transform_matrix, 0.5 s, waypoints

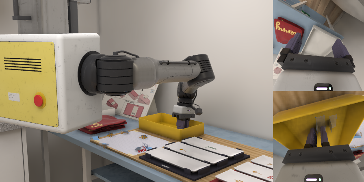R 638 -167 40, -13 5 -99, -94 31 14, 15. L 407 449 236, 0 0 -100, 0 100 0, 94. Base. Camera -752 -802 475, 83 53 -17, 53 -85 -1
right matrix: -0.309 -0.942 -0.132 0.638 -0.951 0.305 0.045 -0.167 -0.002 0.139 -0.990 0.040; gripper: 0.015
left matrix: -1.000 -0.001 0.000 0.407 -0.001 1.000 0.000 0.449 0.000 0.000 -1.000 0.236; gripper: 0.094
base: 0.000 0.000 0.000

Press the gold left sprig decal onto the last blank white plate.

right matrix: -0.613 -0.725 -0.315 0.592 -0.748 0.661 -0.067 -0.111 0.257 0.194 -0.947 0.089; gripper: 0.054
